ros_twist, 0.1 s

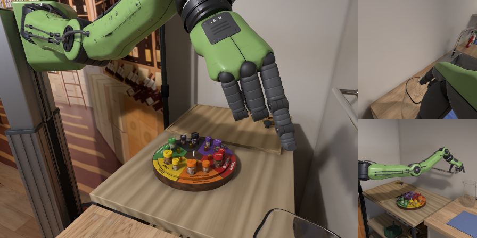R 542 -743 336, 39 -4 -92, -11 -99 0, 71, tips 15 -13 123, 15 104 124, 7 43 74, -10 40 66. Base. Camera 405 -984 444, 11 92 -38, 99 -13 -2

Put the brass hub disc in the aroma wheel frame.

twist: {linear: {x: 0.000, y: 0.000, z: 0.000}, angular: {x: 0.00, y: 0.00, z: 0.00}}
gripper: {position: 0.071}
thumb: {thumb_x: 0.000, thumb_y: 0.000, thumb_z: 0.000}
index: {index_x: 0.000, index_y: 0.000, index_z: 0.000}
middle: {middle_x: 0.000, middle_y: 0.000, middle_z: 0.000}
ring: {ring_x: 0.000, ring_y: 0.000, ring_z: 0.000}
cmd_vel: {linear: {x: 0.000, y: 0.000}, angular: {z: 0.26}}
